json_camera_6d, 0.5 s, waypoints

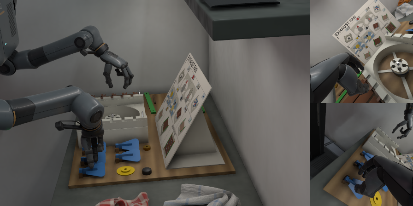R -200 183 1464, 7 97 25, -8 -24 97, 30, tips 17 24 123, 26 70 125, 6 70 124, -13 40 67. L -145 -73 1834, 6 93 36, -98 -2 20, 43, tips 17 -17 124, 26 -77 125, 6 -77 124, -13 -40 67. Base. Camera 741, -5 -93 -36
{"right": {"position": [-0.200, 0.183, 1.464], "rotation": [-0.994, 0.085, -0.062, -0.081, -0.241, 0.967], "gripper": 0.030, "thumb": [0.017, 0.024, 0.123], "index": [0.026, 0.070, 0.125], "middle": [0.006, 0.070, 0.124], "ring": [-0.013, 0.040, 0.067]}, "left": {"position": [-0.145, -0.073, 1.834], "rotation": [-0.195, 0.366, -0.910, -0.979, -0.015, 0.203], "gripper": 0.043, "thumb": [0.017, -0.017, 0.124], "index": [0.026, -0.077, 0.125], "middle": [0.006, -0.077, 0.124], "ring": [-0.013, -0.040, 0.067]}, "base": [0.000, 0.000, 0.000]}

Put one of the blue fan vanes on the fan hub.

{"right": {"position": [-0.197, 0.205, 1.468], "rotation": [-0.995, 0.079, -0.058, -0.075, -0.236, 0.969], "gripper": 0.030, "thumb": [0.017, 0.023, 0.124], "index": [0.026, 0.070, 0.125], "middle": [0.006, 0.070, 0.125], "ring": [-0.013, 0.040, 0.067]}, "left": {"position": [-0.145, -0.073, 1.834], "rotation": [-0.195, 0.366, -0.910, -0.979, -0.015, 0.203], "gripper": 0.044, "thumb": [0.016, -0.017, 0.123], "index": [0.026, -0.077, 0.124], "middle": [0.006, -0.077, 0.124], "ring": [-0.013, -0.040, 0.067]}, "base": [0.000, 0.000, 0.000]}
